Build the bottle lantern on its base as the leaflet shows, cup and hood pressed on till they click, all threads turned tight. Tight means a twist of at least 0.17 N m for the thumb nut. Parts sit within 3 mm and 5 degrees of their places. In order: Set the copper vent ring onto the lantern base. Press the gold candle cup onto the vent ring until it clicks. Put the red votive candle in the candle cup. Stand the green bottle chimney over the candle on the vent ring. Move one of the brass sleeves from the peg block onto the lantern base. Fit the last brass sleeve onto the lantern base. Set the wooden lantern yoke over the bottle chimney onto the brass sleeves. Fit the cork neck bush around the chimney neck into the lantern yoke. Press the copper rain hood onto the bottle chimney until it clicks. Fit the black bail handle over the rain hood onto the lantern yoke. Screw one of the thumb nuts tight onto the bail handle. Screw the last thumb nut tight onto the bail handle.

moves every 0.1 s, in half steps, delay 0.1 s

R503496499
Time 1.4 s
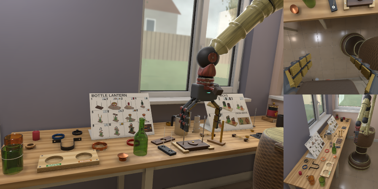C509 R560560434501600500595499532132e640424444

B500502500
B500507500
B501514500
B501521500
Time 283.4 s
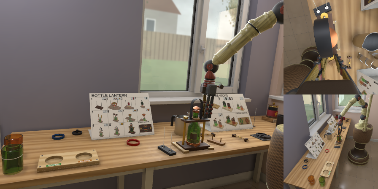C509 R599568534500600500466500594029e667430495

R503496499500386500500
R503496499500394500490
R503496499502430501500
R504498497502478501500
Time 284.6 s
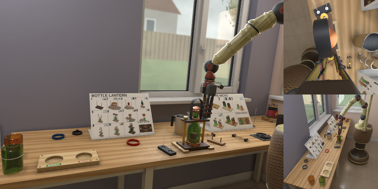C509 R599568534500600500485500599023e668430495

R503498499500456500500
R503496499500412500500
R502496501500392500500
R503496499500388500500
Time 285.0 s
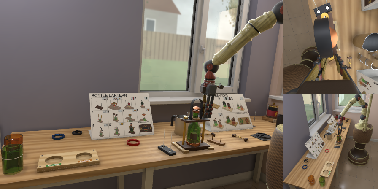C509 R599568534500600500466500594029e667430495

R501496498503386499500
R501496498502392501490
R504496497500430500500
R503498499500478500500
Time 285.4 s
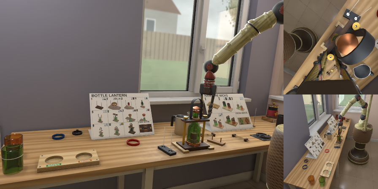C509 R599568534500600500406500535029e668430495

R503496499500540500500
R503496499500588500500
R503496499500612500500
R503496499499616502500
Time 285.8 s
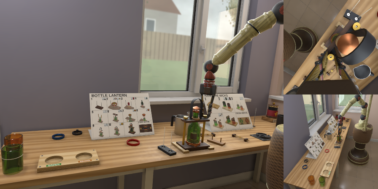C509 R599568534500600500424500565023e667430495

R503496499499616502495
R503496499500608500510
R503496499500568500506
R503496499500518500500
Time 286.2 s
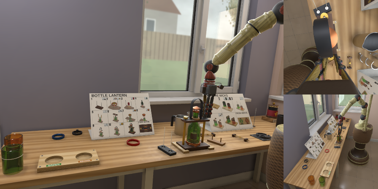C509 R599568534500600500485500599023e667430495

R503496499500458500500
R503496499500412500500
R501498498500390500500
R501496498502386501500
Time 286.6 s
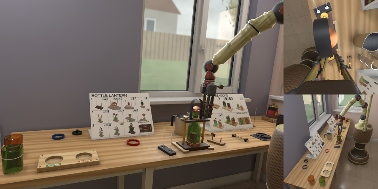C509 R599568534500600500466500594031e667430495

R503496499502386501500
R504496497500394500490
R504498497500430500500
R501498498500470500500
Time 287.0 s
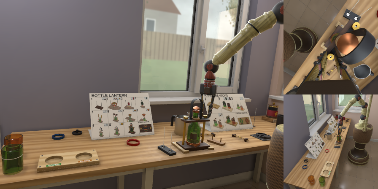C509 R599568534500600500409500542026e668430495

R504498497
hold
R504498497500500500495
hold
R504498497500508500500
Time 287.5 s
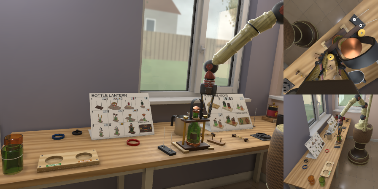C509 R599568534500600500404500529023e667430495

R504498497500546500500
R504498497500588500500
R504498497500612500500
R504498497499616502500
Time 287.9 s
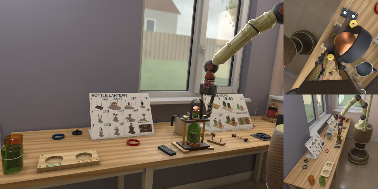C509 R599568534500600500424500565023e667430495

R504498497499618502500
R503498499497610501510
R503496499498568499506
R503496499500516500500
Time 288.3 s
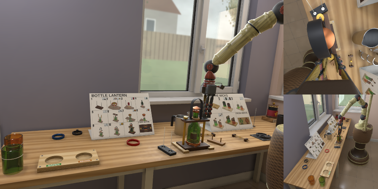C509 R599568534500600500492500600023e668430495

R503496499500456500500
R503496499500414500500
R501496498500392500500
R501498498502386501500
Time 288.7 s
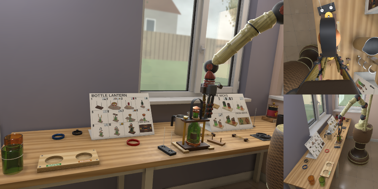C509 R599568534500600500448500586029e667430495

R501496498502386501500
R503496499500394500490
R503496499500430500500
R503498499500476500500
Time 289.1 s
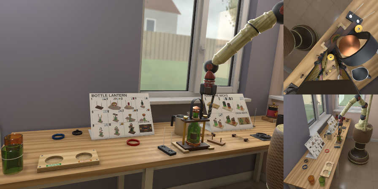C509 R599568534500600500406500535024e667430495

R503498499500538500500
R504496497500588500500
R503496499500614500495
R503496499500612500500
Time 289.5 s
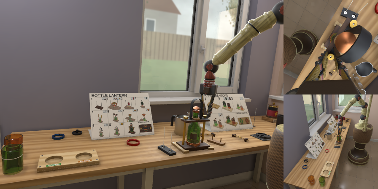C509 R599568534500600500424500565023e667430495

R503496499500586500500
R503496499500558500500
R503496499499542502500
R503496499499538502500
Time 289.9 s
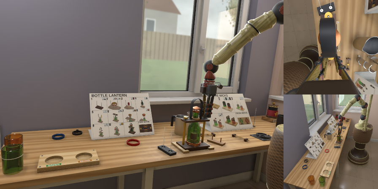C509 R599568534500600500470500596023e667430495

R503496499500538500500
R501496498500536500510
R503496499500522500506
R503496499500498500500
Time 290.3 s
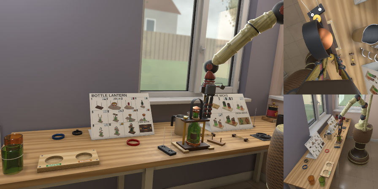C509 R599568534500600500496500600023e667430495

R503496499500452500500
R503496499502412501500
R503498499502392501500
R501498498500388500500
